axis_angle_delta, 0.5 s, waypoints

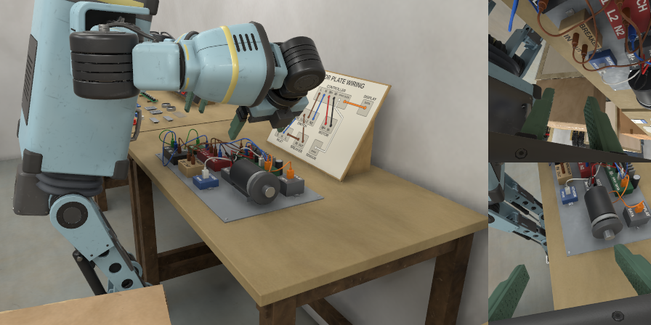R 242 -486 257, 0 70 -71, 100 0 0, 100. L 294 5 188, -49 -50 -71, 72 -70 1, 36. Base. Camera -190 -1262 518, 43 83 -35, 89 -46 0

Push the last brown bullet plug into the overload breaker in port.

right position: 0.0 0.0 0.0
left position: 0.2 0.2 0.7; rotation: -0.02 0.88 -0.48 0.3
base: 0.0 0.0 0.0
